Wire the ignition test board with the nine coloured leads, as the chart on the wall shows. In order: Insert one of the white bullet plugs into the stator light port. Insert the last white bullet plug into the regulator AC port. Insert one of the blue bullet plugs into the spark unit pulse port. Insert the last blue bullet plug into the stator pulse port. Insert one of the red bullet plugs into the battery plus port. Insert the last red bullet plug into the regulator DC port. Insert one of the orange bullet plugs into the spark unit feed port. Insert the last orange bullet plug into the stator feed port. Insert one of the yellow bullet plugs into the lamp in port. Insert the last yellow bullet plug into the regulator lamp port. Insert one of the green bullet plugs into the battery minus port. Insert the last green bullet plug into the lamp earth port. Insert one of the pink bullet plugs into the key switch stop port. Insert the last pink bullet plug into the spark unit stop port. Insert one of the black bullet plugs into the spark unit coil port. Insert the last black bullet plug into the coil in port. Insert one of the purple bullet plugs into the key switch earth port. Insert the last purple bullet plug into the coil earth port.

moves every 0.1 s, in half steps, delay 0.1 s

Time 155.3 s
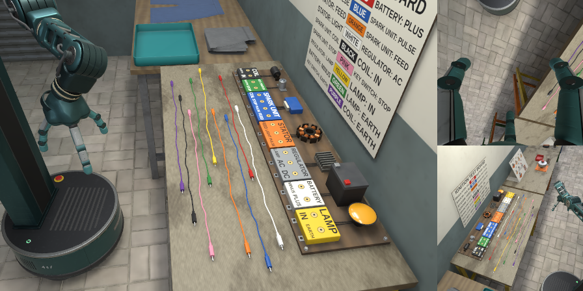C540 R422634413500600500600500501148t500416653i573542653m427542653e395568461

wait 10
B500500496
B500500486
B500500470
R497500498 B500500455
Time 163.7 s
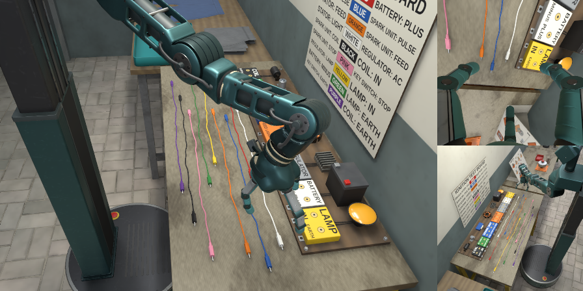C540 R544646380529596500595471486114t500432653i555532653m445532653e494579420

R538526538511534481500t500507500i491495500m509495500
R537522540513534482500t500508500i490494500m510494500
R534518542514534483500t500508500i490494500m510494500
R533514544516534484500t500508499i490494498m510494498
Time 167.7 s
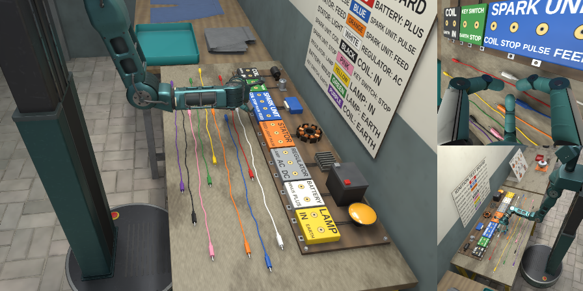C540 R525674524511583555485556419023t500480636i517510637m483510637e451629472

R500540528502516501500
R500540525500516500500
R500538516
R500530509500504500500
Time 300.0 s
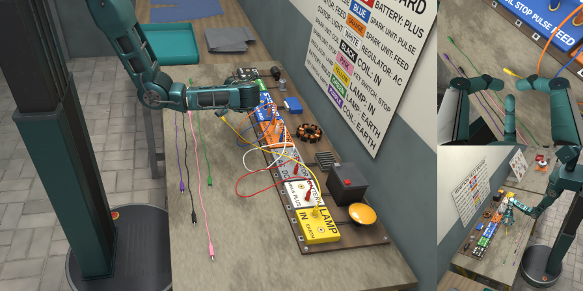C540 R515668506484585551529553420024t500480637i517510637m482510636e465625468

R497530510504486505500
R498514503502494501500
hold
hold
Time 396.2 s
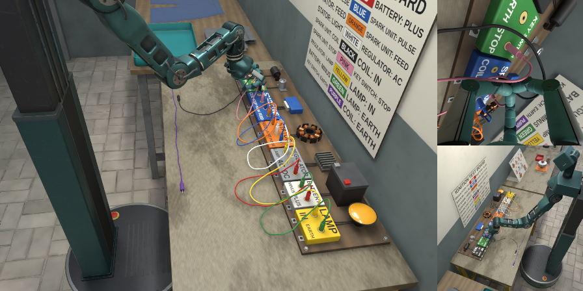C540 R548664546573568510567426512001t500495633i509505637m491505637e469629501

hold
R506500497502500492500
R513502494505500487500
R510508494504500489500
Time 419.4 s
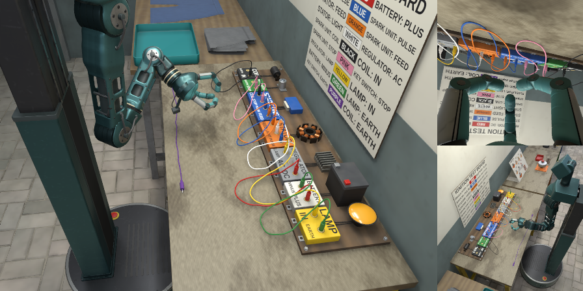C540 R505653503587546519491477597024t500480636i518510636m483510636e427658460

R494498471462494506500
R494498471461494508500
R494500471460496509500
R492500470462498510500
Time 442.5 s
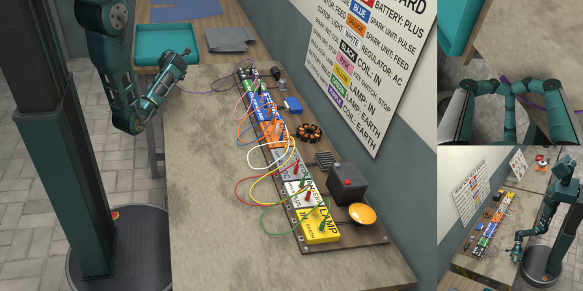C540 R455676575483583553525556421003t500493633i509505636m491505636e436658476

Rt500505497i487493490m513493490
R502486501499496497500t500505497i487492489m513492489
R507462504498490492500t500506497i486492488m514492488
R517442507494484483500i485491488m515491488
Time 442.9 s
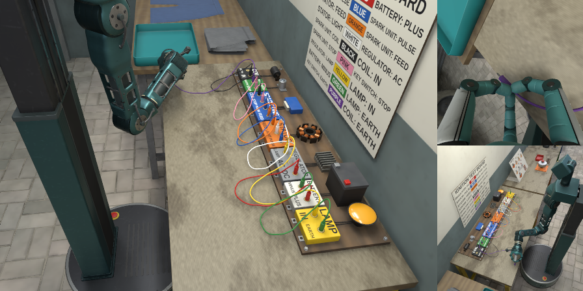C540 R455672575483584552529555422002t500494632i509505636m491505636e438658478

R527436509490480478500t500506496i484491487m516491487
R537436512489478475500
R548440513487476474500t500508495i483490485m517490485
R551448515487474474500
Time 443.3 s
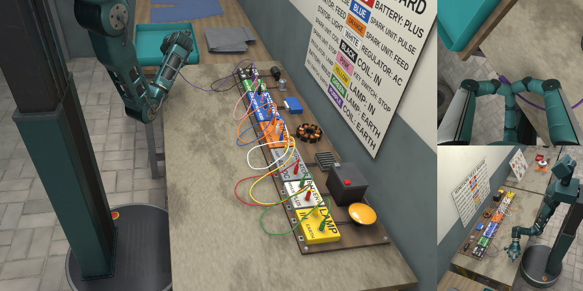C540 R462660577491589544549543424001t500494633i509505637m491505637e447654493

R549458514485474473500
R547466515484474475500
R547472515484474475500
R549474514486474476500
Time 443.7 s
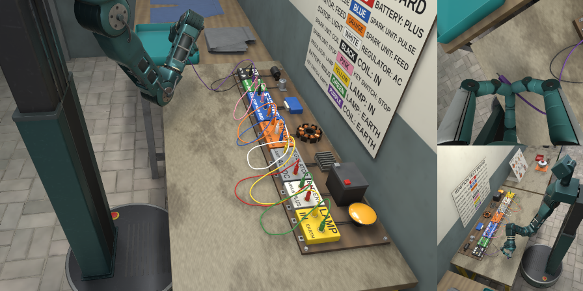C540 R473652579500594534569524432001t500494633i509505637m491505637e457646507

R554478515487474474500
R562480517493476473500
R571486520497478468500
R577490523503480467500
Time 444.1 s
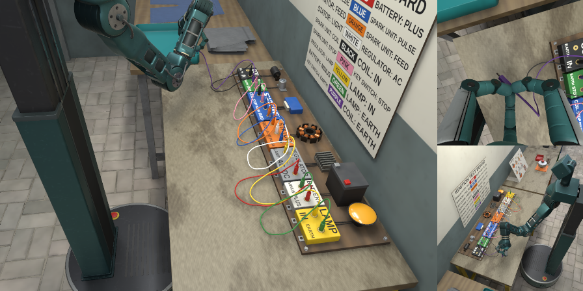C540 R486649583513595529583505444001t500494633i509505637m491505637e464639515

R573490521505484466500
R567490520505486464500
R562492517503486463500
R557492517498486462500
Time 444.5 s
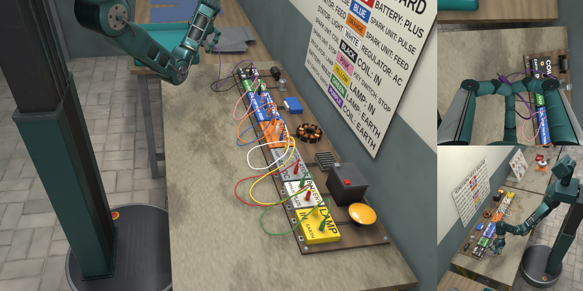C540 R500647587533588534587485454001t500494633i509505637m491505637e467635518

R556492516496486463500
R553494516492486466500
R551498515488486465500
R548500516484486468500
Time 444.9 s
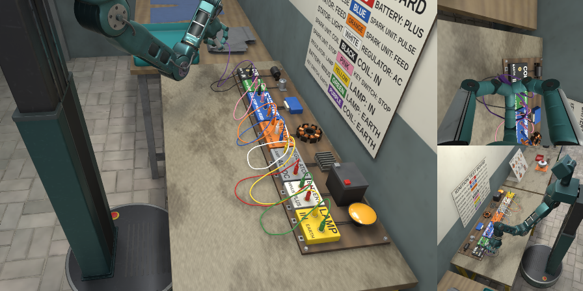C540 R512645590550580534585462464001t500495633i509505637m491505637e468632521

R545502514480484470500
R546504512478482474500
R546508512476482477500
R546510512474480481500
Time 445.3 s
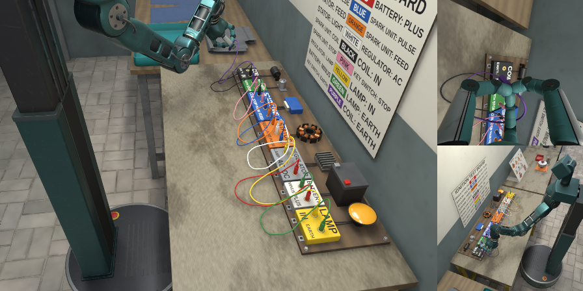C540 R522646593561574529579442482001t500495633i509505637m491505637e470627526

R542512510474476485500
R542518508475474488500
R540526507475474491500
R540536507476474489500
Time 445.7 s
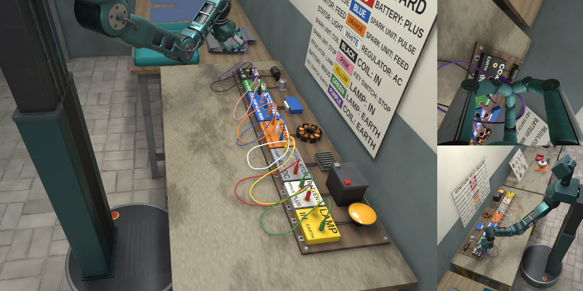C540 R531650595563573526574433507001t500495633i509505637m491505637e473620530

R540548507478474485500
R535558506486476485500
R529562505491484488500
R519548504496492491500
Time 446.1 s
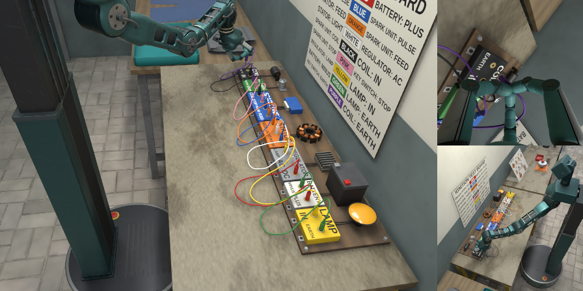C540 R538661596565570528565429526001t500495633i509505637m491505637e475617531

R508524502
hold
hold
hold
hold
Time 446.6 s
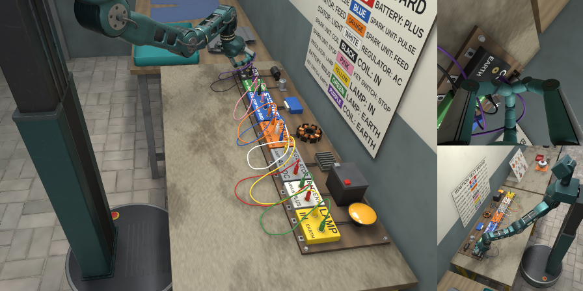C540 R540664597567569529563428527001t500495633i509505637m491505637e475617531

R500502500501500494500
R499502502504500489500
R497504501504500489500
R500506500
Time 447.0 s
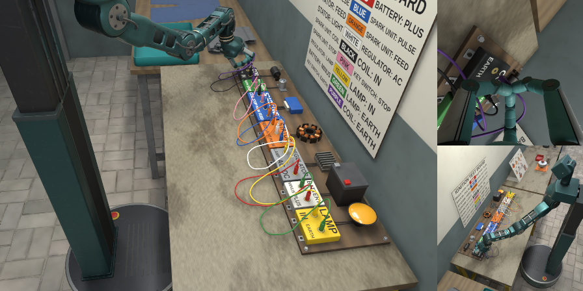C540 R539665597570564530559424526001t500495633i509505637m491505637e473620530

R500510500
R500512500
R498512499
R499512497499500502500
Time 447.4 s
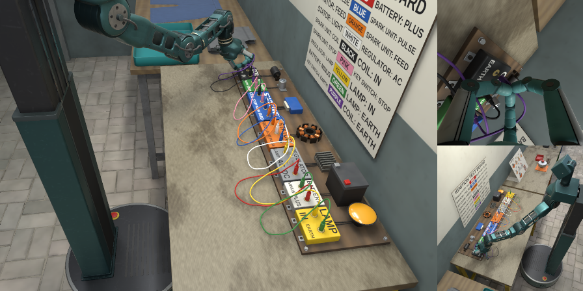C540 R539667597571564530558423526001t500495633i509505637m491505637e472621529

R499514497
R499516497
R499516497
hold
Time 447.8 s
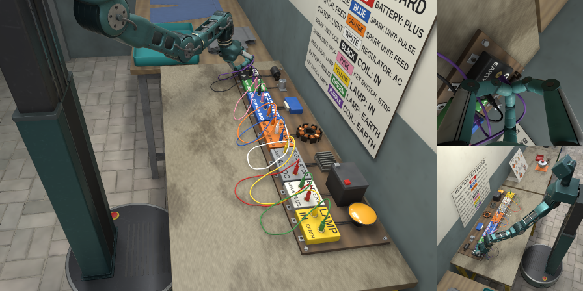C540 R539668597571564530559423526001t500495633i509505637m491505637e472621529

hold
R499514497496500502500
R499518497
R498524496497500505500
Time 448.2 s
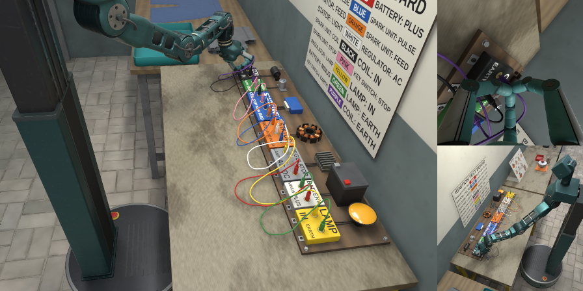C540 R539668597571564530559423526001t500495633i509505637m491505637e473620530

R498530496
R498530496495500504500
R499524497496500502500
R501510498498500499500
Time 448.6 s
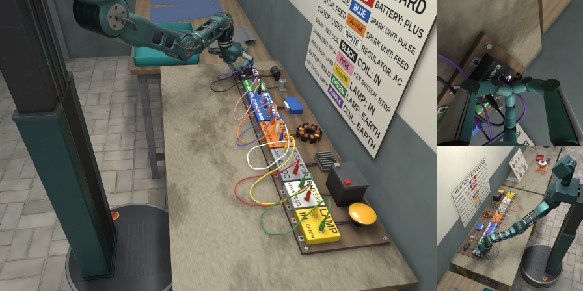C540 R539670597570565529560424526001t500495633i509505637m491505637e473619530

R503502499501500498500
R503500499501500498500
Ri482490484m518490484
hold
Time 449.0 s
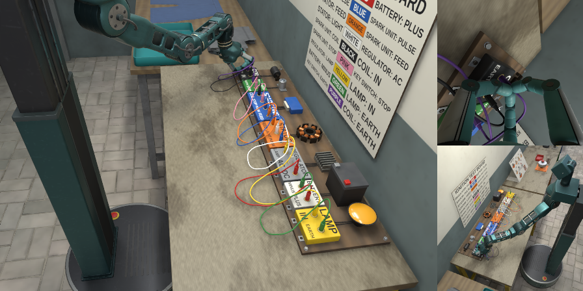C540 R539670597571564530559423526001t500495633i509505637m491505637e472621529

hold
Rt500506496i484491486m516491486
Rt500498499i493496492m507496492
Rt500489503i504502498m496502498
Rt500486504i508505499m492505499
Rt500487504i509505500m491505500
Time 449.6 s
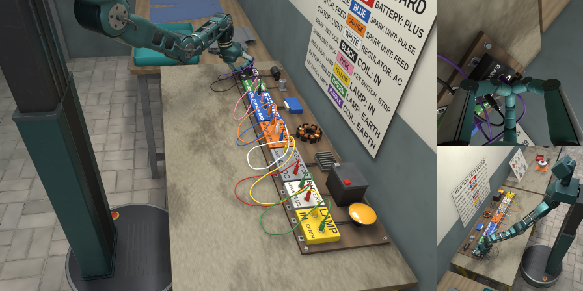C540 R539670597571564530559423526006t500490633i510506635m490506635e472621529

hold
Rt500495501i502501501m498501501
hold
R492498498t500496502
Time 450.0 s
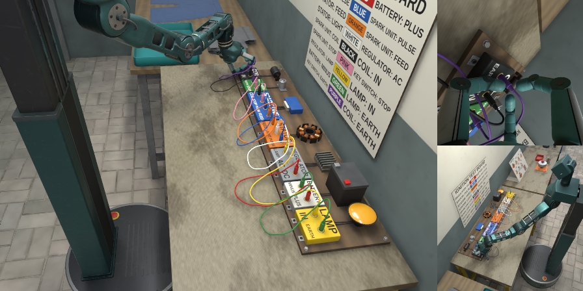C540 R540669597571564530559423526023t500482635i518510636m483510636e472621529

R479488493
R467476488501498498500t500495502i501501500m499501500
R460464486505498496500t500498500
R451458486510500494500i502501500m497502500
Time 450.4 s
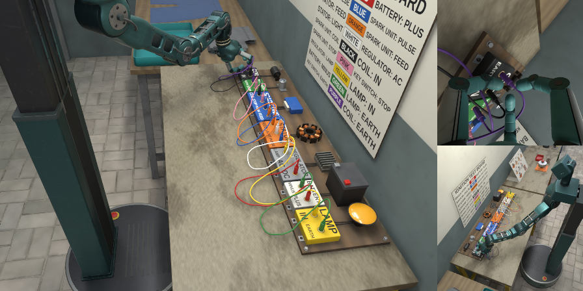C540 R535666595571564531558423526026t500477637i518510637m483510637e468627526

R444454484513500494500i502501500m498501500
R440452484517498491500t500499500i503502500m497502500
R435448484518498489500i502501500
R430446485520498489500t500498500i503502500m497502500
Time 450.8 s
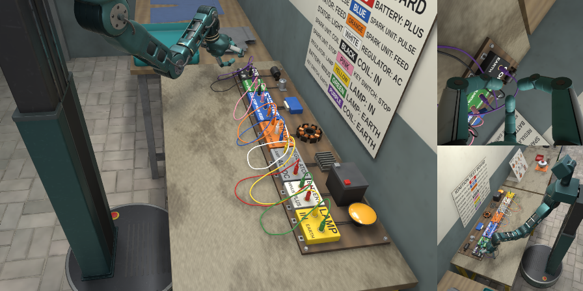C540 R523656592573556538554418518031t500476637i520512637m480512637e460637520

R429444487520498489500i502501500m498501500
R435450488517498491500t500497500i503502500m498501500
R445456492514498492500i502501500
R465472494m499501500
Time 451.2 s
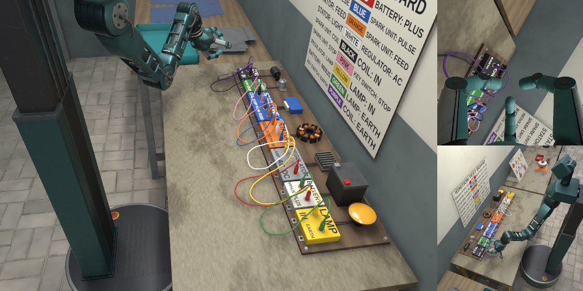C540 R510645590576546545548413508036t500474637i523513637m477513637e452642516

R483486497504500498500
hold
hold
hold
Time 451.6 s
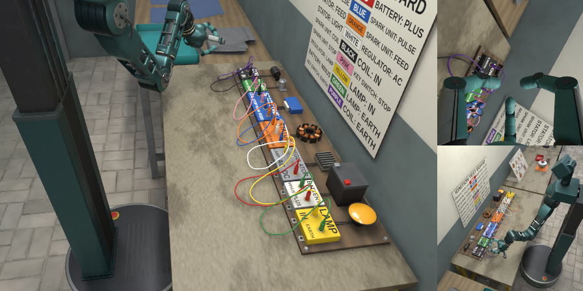C540 R506642589577543547546411506038t500473637i524514637m477514637e451643516

hold
hold
hold
hold
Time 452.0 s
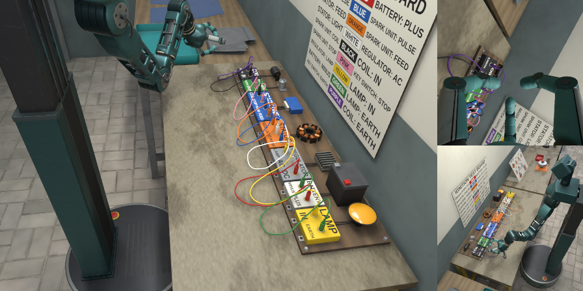C540 R506642589577543547546411506038t500473637i524514637m477514637e451643516

hold
hold
hold
hold
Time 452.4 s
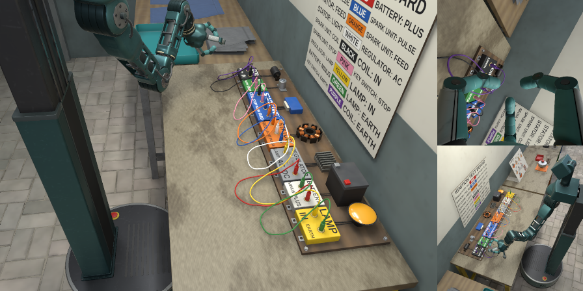C540 R506642589577543547546411506038t500473637i524514637m477514637e451643516

done
